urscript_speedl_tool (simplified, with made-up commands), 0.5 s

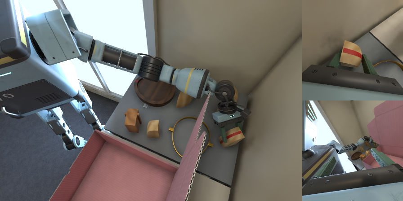R -535 273 10, 82 7 57, 54 21 -81, 110. L 296 678 203, 22 70 -68, -96 4 -26, 55. Base. Camera 1596, -6 86 50, 100 6 0

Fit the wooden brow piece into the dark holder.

right: speedl(in_tool([0.000, 0.000, 0.000, 0.00, 0.00, 0.00]), a=5)
right: rq_move(0)
left: speedl(in_tool([0.013, 0.001, -0.014, -0.01, 0.00, 0.00]), a=5)
left: rq_move(151)
set_base([0.000, 0.000, 0.000])
